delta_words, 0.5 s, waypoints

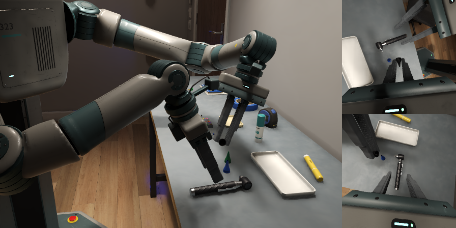R 103 399 646, 42 90 11, 25 0 -97, 56. L 142 368 752, -34 92 -22, -94 -34 1, 18. Camera 467, 0 37 93, 100 -1 0

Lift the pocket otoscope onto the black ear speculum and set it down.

R right 15 down 32 away 4 L right 0 close 18
